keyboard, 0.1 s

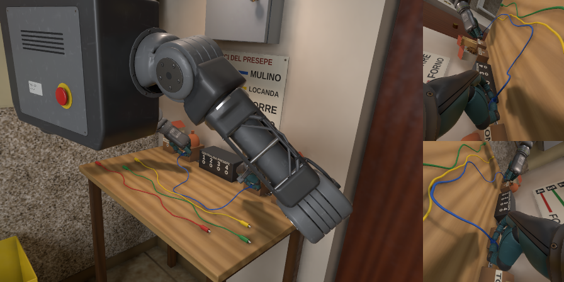R 174 483 953, 45 85 26, -51 1 86, 2, tips 17 34 106, 19 57 109, 6 45 62, -10 43 55. L -88 485 1225, 26 85 45, -85 -2 52, 2, tips 17 -34 106, 19 -58 109, 6 -45 62, -10 -43 55. Base. Camera 1308, 2 32 95, 100 -6 0

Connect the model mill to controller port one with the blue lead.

R> d2 f1 w3 q4 x2 L> d4 w1 e4 x2
